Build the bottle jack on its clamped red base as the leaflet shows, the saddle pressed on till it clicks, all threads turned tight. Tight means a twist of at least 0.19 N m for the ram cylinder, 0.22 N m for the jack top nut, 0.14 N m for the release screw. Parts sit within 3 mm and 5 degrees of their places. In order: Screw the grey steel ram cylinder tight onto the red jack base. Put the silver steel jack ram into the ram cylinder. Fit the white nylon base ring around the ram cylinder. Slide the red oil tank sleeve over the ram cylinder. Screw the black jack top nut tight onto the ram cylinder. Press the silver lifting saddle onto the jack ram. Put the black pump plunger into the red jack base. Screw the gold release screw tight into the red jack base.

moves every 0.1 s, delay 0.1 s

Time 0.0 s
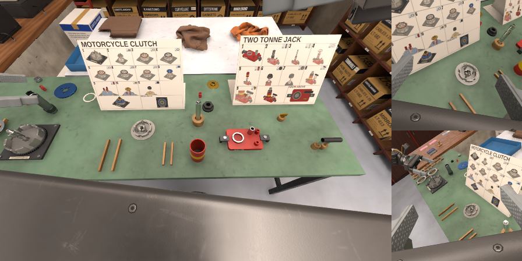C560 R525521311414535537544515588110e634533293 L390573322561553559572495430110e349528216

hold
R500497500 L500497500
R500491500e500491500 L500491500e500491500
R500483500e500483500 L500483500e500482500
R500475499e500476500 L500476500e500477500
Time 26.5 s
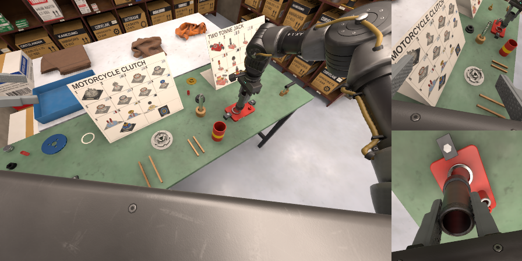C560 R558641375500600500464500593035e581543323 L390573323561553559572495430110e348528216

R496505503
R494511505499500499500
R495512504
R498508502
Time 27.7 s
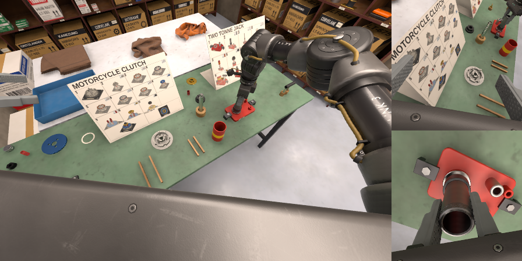C560 R556647377500600500553500585035e578554324 L390573323561553559572495430110e349528216

R500501500500559501500
R500501500500559501500e502508500
R500501500500559501500
R500500500500559501500e503501500
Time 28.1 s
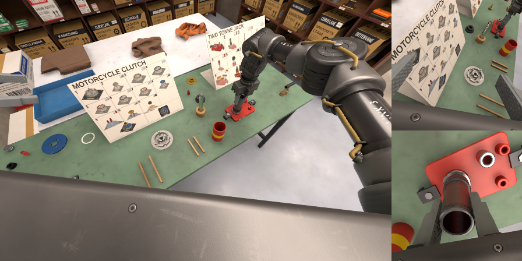C560 R556647377500600500599500517035e578558324 L390573323561553559572495430110e349528216

R500500500500559500500e502499499
R500500500501558500500e503498501
R500500500501558500500e503500500
R500500500501559500500e503500500
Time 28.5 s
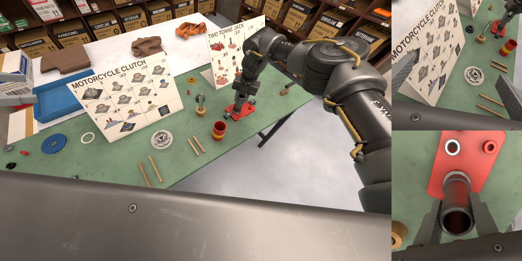C560 R556647376500600500579500439035e578558323 L390573323561553559572495430110e349528216

R500500500501560500500e503500500
R500500500501559500500e503499501
R500500500501558500500e502499501
R500500500501559500500e501499501
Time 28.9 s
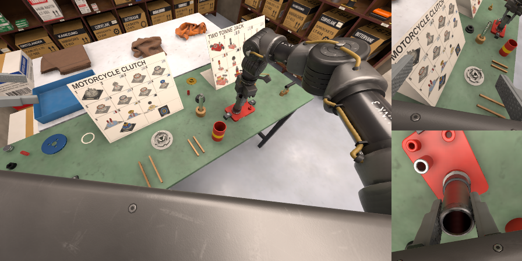C560 R556647376500600500508500400035e579558323 L390573323561553559572495430110e349528216

R500500500500560500500e500500500
R500500500500559499500e499500499
R500500500500558499500e499500499
R500500500500559499500e498499499
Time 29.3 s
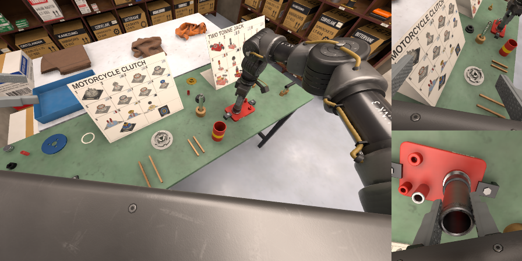C560 R556647377500600500431500427035e579557324 L390573323561553559572495430110e349528216

R500499500500560499500e497499500
R500499500500559499500e497500500
R500499500500559499500e498500499
R500498500500555499500
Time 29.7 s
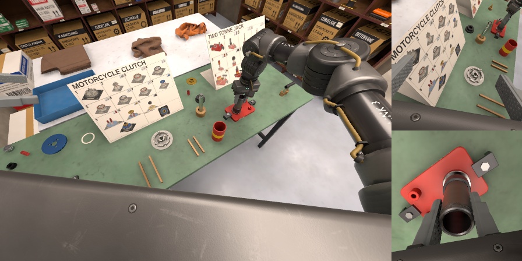C560 R556647376500600500400500503035e579558324 L390573323561553559572495430110e349528216

R500498500500535499500
R500498500500515500500
hold
hold
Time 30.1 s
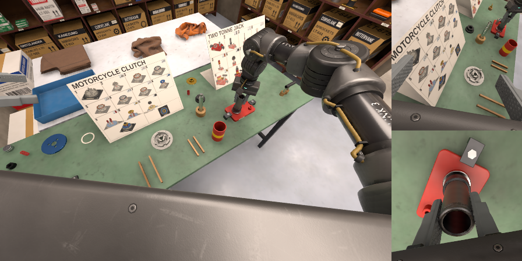C560 R556647376500600500406500534035e579559323 L390573323561553559572495430110e349528216

hold
R500499500499500500513
hold
hold
R500500499
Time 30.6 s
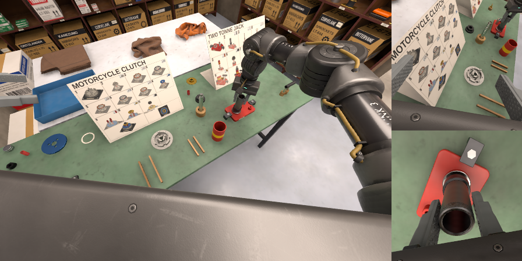C560 R556646377500600500406500534048e578559324 L390573323561553559572495430110e349528216

hold
hold
R501500500500486500500
R500500500500463500500
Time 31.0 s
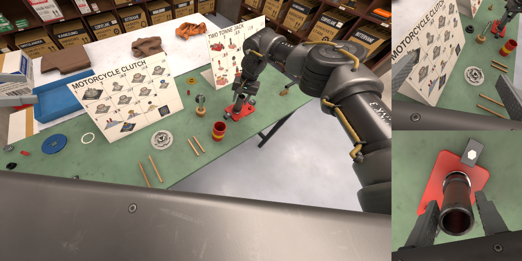C560 R556647376500600500404500528048e578559324 L390573323561553559572495430110e349528216

R500500500501445500500e501487502
R500501500501438500500 Le500499500
R500500500500436500500
R500501499499437500500e496487501
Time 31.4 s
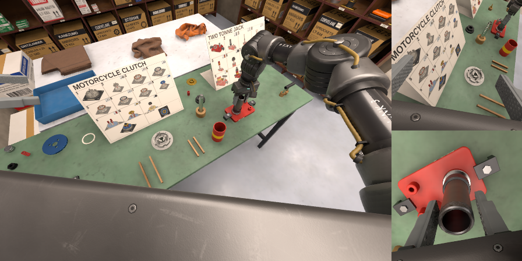C560 R556648376500600500415500448048e578555324 L390573323561553559572495430110e349528216

R500498501500437500500
R500500500500437500500e499492501
R500499500500437500500e500498501
R500499500500437500500e501500501
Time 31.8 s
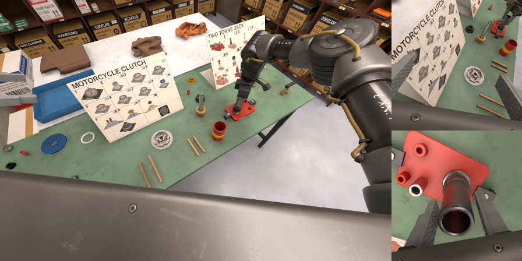C560 R556646376500600500487500401048e577550324 L390572323561553559572494430110e349527216

R501500500500436500500e501501500
R501501500500437500500
R500499500500437501500e501499500
R499499500500436501500e500500500
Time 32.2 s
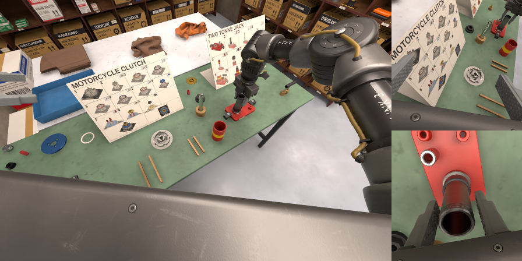C560 R556646377500600500570500429048e577549324 L390573323561553559572495430110e349528216

R500501499500438500500e500503501
R500501500501438500500e500500500
R500500500500437500500e500500500 Le500500501
R501500500500436500500e499499500
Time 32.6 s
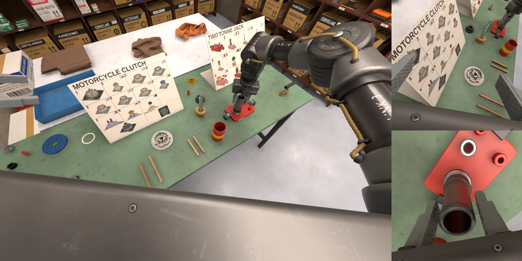C560 R556648376500600500600500510048e577551324 L390574323561553559572495430110e348528216

R500500500500446500500e499500500
R500498501500462500500e500501501
R500500500500478500460 Le500500500
R501500499500491500460
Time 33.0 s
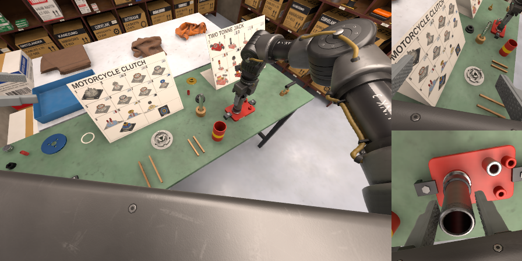C560 R556646376500600499577500563048e577550324 L390572323561553559572494430110e349527216

R501499500500498500460
R500502499500500500462
hold
hold
R500501499500514500500
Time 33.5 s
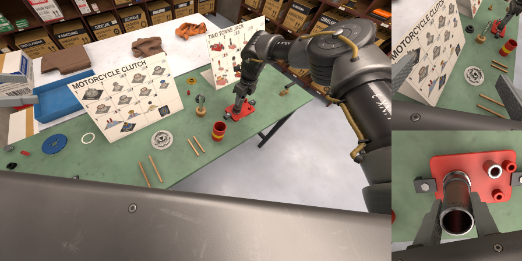C560 R556647377500600500576500565035e577550324 L390573323561553559572495430110e349528216

R500501500500538500500
R500501500500556500500
R500501500500563500500
R500501500500563501500
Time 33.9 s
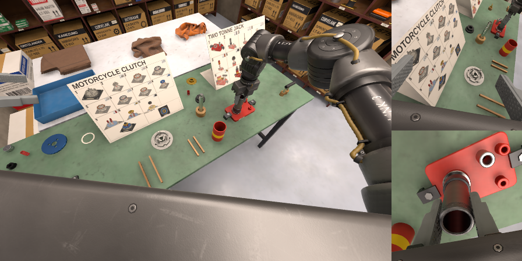C560 R556647377500600500599500516035e578554324 L390573323561553559572495430110e349528216

R500501499500564500500
R500501499500565500500e502508499
R500501500500565500500e501503498
R500501500500564500500e501500499
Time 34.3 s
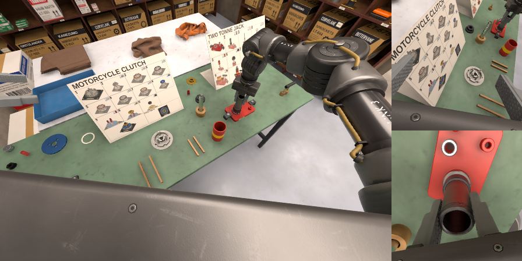C560 R556647377500600500574500432035e578558324 L390573323561553559572495430110e349528216

R500501500500563500500e501500499
R500501500500564500500e500500500
R500501500500563500500e500501499
R500501500500563500500e500501500
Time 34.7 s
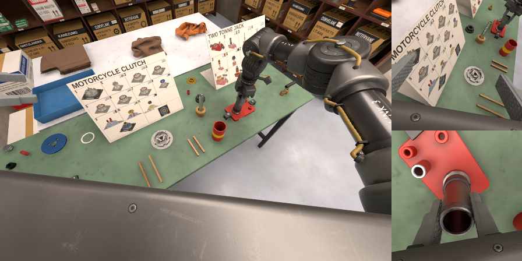C560 R556647377500600500492500400035e579557324 L390573323561553559572495430110e349528216

R500501500500562500500e500501500
R500501500500563499500e498500499
R500501500500564499500e497500500
R500501500500563499500e497500500
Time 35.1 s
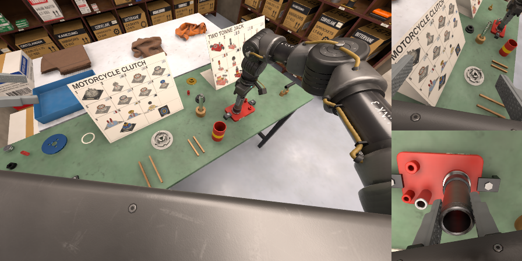C560 R556647377500600500418500443035e579557324 L390573323561553559572495430110e349528216

R500501500500564499500e497501500
R500501500500564499500e497502500
R500501500500563499500
R500501500500549499500
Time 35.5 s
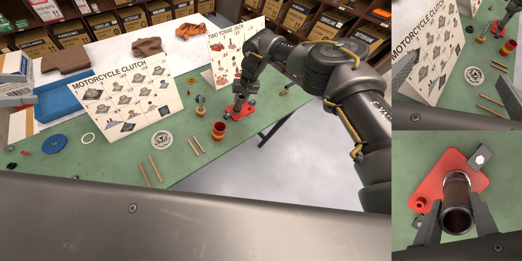C560 R556647377500600500404500529035e578559324 L390573323561553559572495430110e349528216

R500501500500526500500
hold
hold
hold
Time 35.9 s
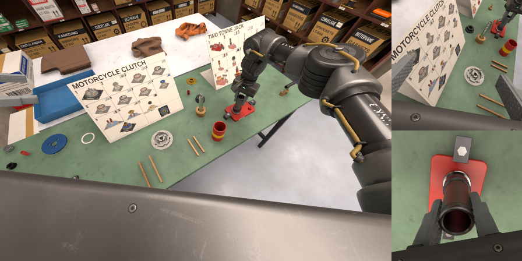C560 R556647377500600500420500559035e579560323 L390573323561553559572495430110e349528216

R500501500499500500513
hold
hold
hold
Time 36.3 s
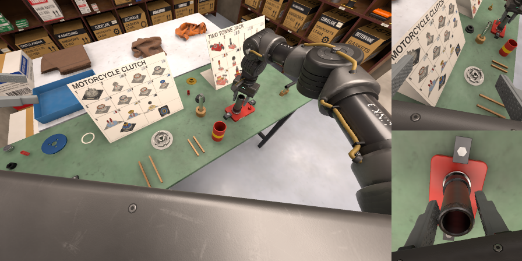C560 R556647376500600499420500560048e578560323 L390573323561553559572495430110e349528216

R501499500500495499500
R501499500501475500500
R500500500501452500500
R500500500500439500500e501487501
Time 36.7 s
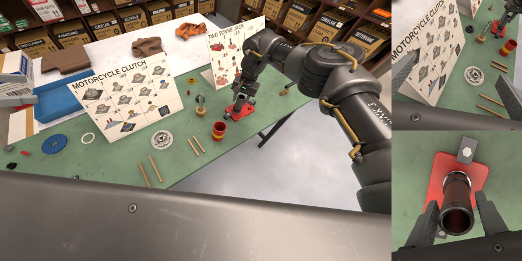C560 R556647377500600500404500529048e578559324 L390573323561553559572495430110e349528216

R500500500500438500500
R500499500500437500500
R500500500500437500500
R500499500500437500500
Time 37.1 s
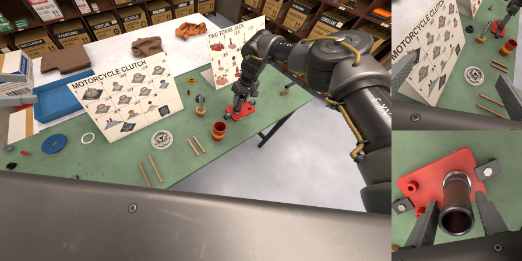C560 R556647377500600501417501444048e578553324 L390573323561553559572495430110e349528216

R500500499500437500500
R500500500500437500500e498492500
R500500500500437500500e499497499
R500499501500436500500e499501499
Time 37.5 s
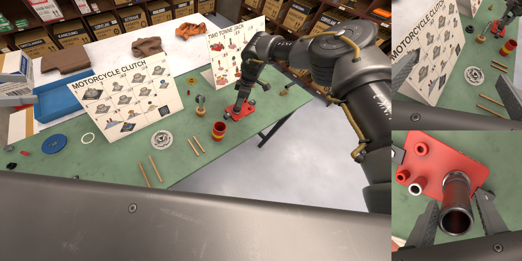C560 R556647377500600501492501400048e578550324 L390573323561553559572495430110e349528216

R500500500500436500500e500502500
R500500500500437500500e500502501
R500500499500437500500e500500500
R500500500500437500500e499501500
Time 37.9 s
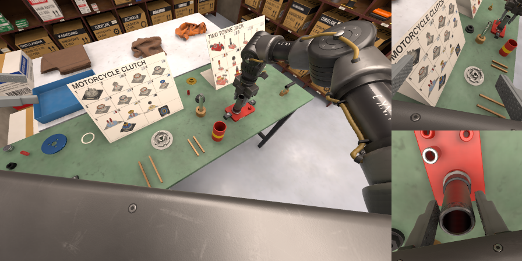C560 R556647377500600500573500432048e577551324 L390573323561553559572495430110e349528216

R500500500500437500500e499501500
R500500500500437500500e499501500
R501499500500436500500e499498500
R501500499500437500500e500499500
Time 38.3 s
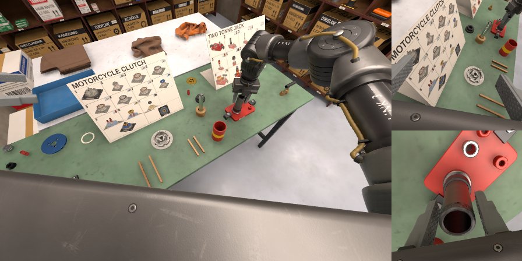C560 R556647377500600500599500514048e577551324 L390573323561553559572495430110e349528216

R500500499500436500500e500501500
R500500500500437501500e501502500
R500500500500440501500
R501500500500453500500e500500501
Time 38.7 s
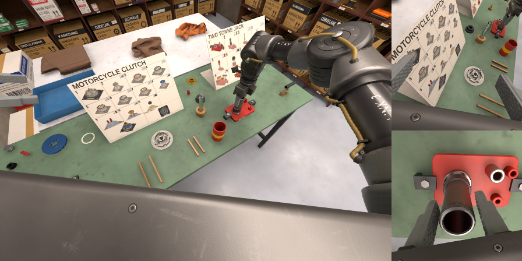C560 R556647376500600499552501586048e577551324 L390573323561553559572495430110e349528216

R500499500500470500460
R500500500500486500460
R500500500500495500460
hold
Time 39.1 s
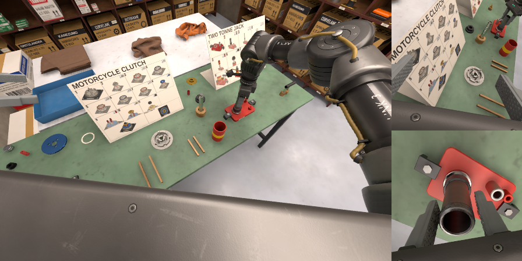C560 R556647376500600499526501597036e577550324 L390573323561553559572495430110e349528216

R500500500500501500464
hold
R500500500500504500500
R500500500500525500500
